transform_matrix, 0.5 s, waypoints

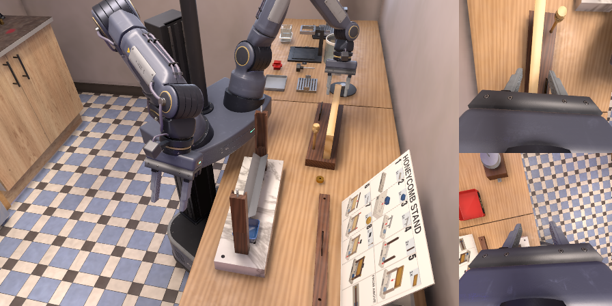R 403 -476 383, 9 -41 -91, -92 -39 9, 58. L 328 380 203, 16 -33 -93, -90 -44 0, 54. Base. Camera 890 -740 981, -55 51 -66, 72 69 -6
right matrix: 0.386 -0.918 0.086 0.403 -0.825 -0.386 -0.414 -0.476 0.413 0.089 -0.906 0.383; gripper: 0.058
left matrix: 0.412 -0.897 0.160 0.328 -0.835 -0.442 -0.328 0.380 0.365 0.001 -0.931 0.203; gripper: 0.054
base: 0.000 0.000 0.000

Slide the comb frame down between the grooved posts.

right matrix: 0.387 -0.918 0.086 0.403 -0.825 -0.386 -0.413 -0.476 0.413 0.089 -0.906 0.383
left matrix: 0.412 -0.897 0.160 0.339 -0.835 -0.442 -0.329 0.360 0.366 0.001 -0.931 0.145
